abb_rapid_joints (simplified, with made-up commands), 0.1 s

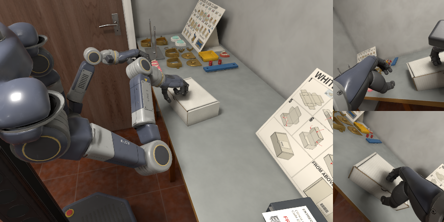R joints 3 52 -56 96 4 -94 53, 543 22 83, 22 1 -98, 98 3 22, 53, tips 15 14 124, 24 81 125, 6 83 125, -10 41 61, -21 40 55. L joints 13 10 0 131 19 -69 5, 496 216 144, 58 -23 -78, -81 -17 -56, 26, tips 15 -26 125, 24 -68 125, 6 -68 125, -10 -40 66, -21 -39 60. Torso joints 532. Base. Camera 169 -624 598, 35 70 -62, 88 -47 -3
T_ROB_R: MoveAbsJ [3.1,51.9,-55.7,95.7,3.8,-94.0,53.1], v10, fine, tool0;
T_ROB_R: g_MoveTo 52.8;
T_ROB_R: Set_thumb [14.6,14.0,123.8];
T_ROB_R: Set_index [23.7,80.7,124.7];
T_ROB_R: Set_middle [6.1,82.9,125.2];
T_ROB_R: Set_ring [-9.5,41.2,61.0];
T_ROB_R: Set_little [-21.4,39.7,55.4];
T_ROB_L: MoveAbsJ [13.1,9.9,0.4,130.8,18.9,-69.0,4.9], v10, fine, tool0;
T_ROB_L: g_MoveTo 26.5;
T_ROB_L: Set_thumb [15.1,-26.4,124.6];
T_ROB_L: Set_index [23.7,-67.7,125.4];
T_ROB_L: Set_middle [6.1,-68.0,125.0];
T_ROB_L: Set_ring [-9.5,-40.2,66.4];
T_ROB_L: Set_little [-21.1,-39.0,59.8];
Set_torso [532.3];
Set_base [0.0,0.0,0.0];

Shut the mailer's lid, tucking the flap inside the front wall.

T_ROB_R: MoveAbsJ [3.3,51.7,-55.9,95.0,4.5,-93.6,53.2], v60, fine, tool0;
T_ROB_R: g_MoveTo 53.3;
T_ROB_R: Set_thumb [14.7,13.2,123.8];
T_ROB_R: Set_index [23.7,81.4,124.7];
T_ROB_R: Set_middle [5.9,81.7,125.2];
T_ROB_R: Set_ring [-9.6,41.3,61.0];
T_ROB_R: Set_little [-21.2,40.4,54.5];
T_ROB_L: MoveAbsJ [13.8,16.5,-1.4,129.9,18.3,-78.8,-4.8], v300, fine, tool0;
T_ROB_L: g_MoveTo 26.3;
T_ROB_L: Set_thumb [15.0,-26.2,124.6];
T_ROB_L: Set_index [23.7,-67.4,125.4];
T_ROB_L: Set_middle [6.0,-67.0,125.0];
T_ROB_L: Set_ring [-9.6,-40.2,66.0];
T_ROB_L: Set_little [-20.9,-39.1,59.9];
